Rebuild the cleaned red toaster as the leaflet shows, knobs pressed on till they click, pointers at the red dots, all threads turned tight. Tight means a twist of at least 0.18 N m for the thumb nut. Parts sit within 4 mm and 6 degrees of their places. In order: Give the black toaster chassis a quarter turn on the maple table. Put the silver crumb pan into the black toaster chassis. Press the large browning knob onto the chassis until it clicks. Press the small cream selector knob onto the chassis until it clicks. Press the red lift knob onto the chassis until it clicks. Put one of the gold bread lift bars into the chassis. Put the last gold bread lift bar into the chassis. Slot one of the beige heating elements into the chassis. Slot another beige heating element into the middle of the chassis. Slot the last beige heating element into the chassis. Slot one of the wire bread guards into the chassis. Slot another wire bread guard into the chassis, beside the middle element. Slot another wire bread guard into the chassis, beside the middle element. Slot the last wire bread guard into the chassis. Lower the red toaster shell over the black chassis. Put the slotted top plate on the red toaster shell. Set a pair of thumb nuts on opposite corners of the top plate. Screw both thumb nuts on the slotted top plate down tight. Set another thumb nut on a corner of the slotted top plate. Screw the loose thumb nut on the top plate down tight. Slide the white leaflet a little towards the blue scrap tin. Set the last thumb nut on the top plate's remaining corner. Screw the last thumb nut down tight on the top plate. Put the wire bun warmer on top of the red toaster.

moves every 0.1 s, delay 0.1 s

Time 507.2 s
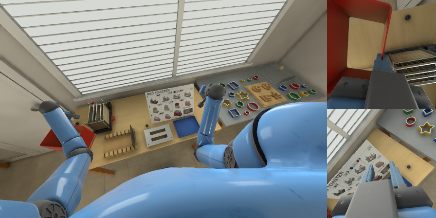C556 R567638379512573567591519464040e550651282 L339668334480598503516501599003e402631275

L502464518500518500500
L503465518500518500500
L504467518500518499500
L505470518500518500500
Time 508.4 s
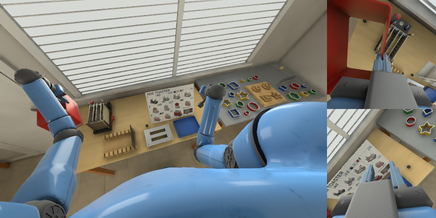C556 R567638379512573567591519464040e550651282 L350634359490597521587498549003e398615290

L523496516502518503500
L527501517502517503500
L534510518501510502500
L539519520500504501500
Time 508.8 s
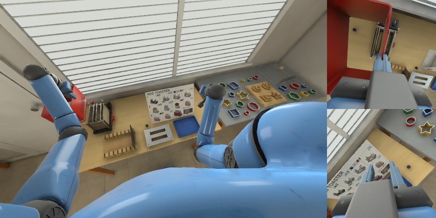C556 R567638379512573567591519464040e550651282 L362635367493596526596500528003e404617292

L537524519
L530525516
L520519511
L511512507
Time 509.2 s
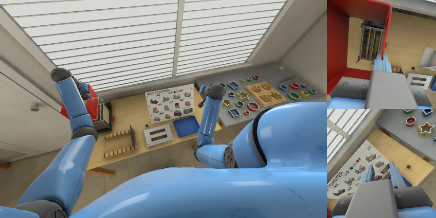C556 R567638379512573567591519464040e550651282 L375646374493597525596500527003e411621293

L504505503
hold
hold
hold
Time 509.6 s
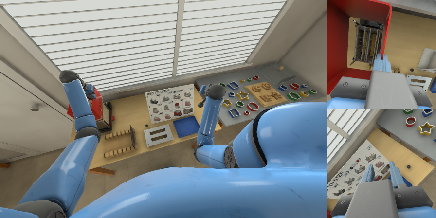C556 R567638379512573567591519464040e550651282 L377648375493596525596500527003e412621293

hold
hold
hold
L500497499
hold
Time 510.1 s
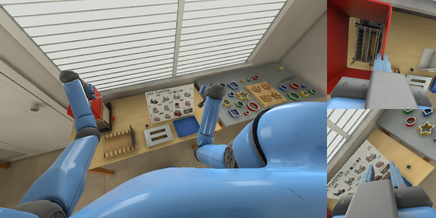C556 R567638379512573567591519464040e550651282 L377648375493596525596500527003e412621293

hold
hold
L501500499500501501500
L501503499
L501512499
